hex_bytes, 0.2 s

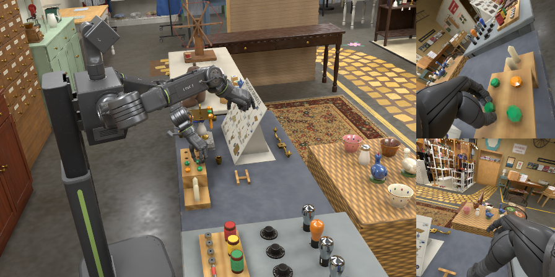R 80 563 1313, 5 87 48, 99 0 -11, 53, tips 12 -5 104, 12 84 105, 5 37 62, -8 34 55, -18 33 50. L -99 863 1466, 0 100 0, -77 0 64, 19, tips 13 -21 105, 20 -52 105, 5 -54 105, -9 -34 56, -18 -32 50. Base. Camera 961, -3 46 89, 100 7 0

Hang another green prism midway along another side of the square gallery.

80080080080080080058A800800800800800800800800800800800800800800800800800800800800800F707FE7AD7E88017E78018008327FA8008017F27FD7FF7F3800800800
